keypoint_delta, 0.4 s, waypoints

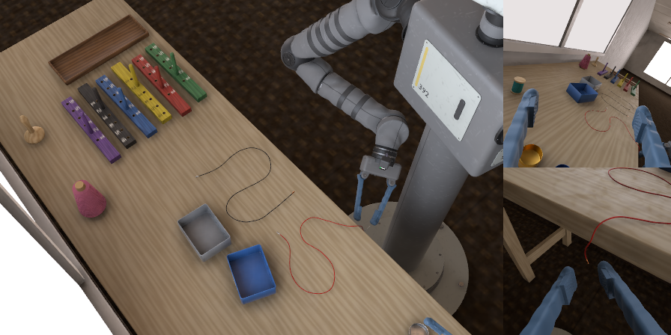R 232 1395 666, -29 53 -80, -95 -21 21, 30. L 261 1164 252, -87 7 48, 44 -29 85, 124. Camera 2149, -5 86 51, 100 6 0

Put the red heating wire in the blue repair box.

R490514472489499503509503499
